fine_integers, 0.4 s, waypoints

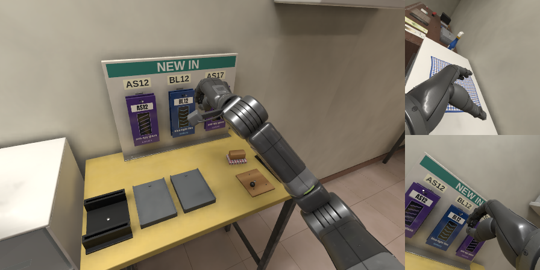R 635 -267 250, 73 -2 -68, 68 -4 73, 7, tips 15 34 124, 24 55 125, 6 58 126, -10 43 56, -22 42 51. L 594 319 220, 98 -1 -18, -1 -100 1, 96, tips 15 12 123, 21 -105 124, 4 -106 126, -13 -107 122, -28 -105 102. Base. Head -24 29. Camera 125 -37 502, 75 -36 -56, -40 -91 4
63458,-26675,24964,17762,16917,7616,729,1468,3431,12421,2380,5476,12550,567,5845,12581,-1015,4294,5597,-2196,4209,5057,59441,31857,22003,24016,46,20045,9600,1532,1233,12299,2100,-10505,12445,379,-10630,12566,-1306,-10691,12191,-2809,-10498,10182,0,0,0,-4187,5011

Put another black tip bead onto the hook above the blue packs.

67901,-24354,26388,16441,16467,8608,0,1561,4721,12023,2247,4975,12374,611,5163,12252,-1027,4297,5514,-2143,4165,5090,59442,31881,21995,24015,34,20048,9553,1534,1238,12320,2097,-10593,12438,387,-10580,12559,-1302,-10688,12194,-2816,-10526,10178,-1,5,3,-4185,5011
